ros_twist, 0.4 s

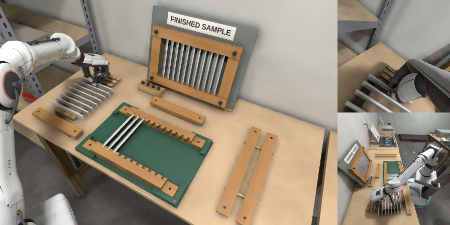R 500 615 42, -1 0 -100, 90 43 -1, 1, tips 21 55 177, 34 77 179, 9 78 178, -14 57 92, -30 56 84. Base. Camera 283 -320 736, 40 58 -71, 82 -57 0

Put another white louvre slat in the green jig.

twist: {linear: {x: -0.001, y: 0.001, z: 0.004}, angular: {x: 0.00, y: 0.00, z: 0.00}}
gripper: {position: 0.000}
thumb: {thumb_x: 0.005, thumb_y: 0.033, thumb_z: -0.017}
index: {index_x: -0.004, index_y: -0.017, index_z: -0.008}
middle: {middle_x: 0.000, middle_y: -0.016, middle_z: -0.008}
ring: {ring_x: 0.000, ring_y: 0.001, ring_z: -0.013}
little: {little_x: 0.001, little_y: 0.002, little_z: -0.010}
cmd_vel: {linear: {x: 0.000, y: 0.000}, angular: {z: 0.000}}
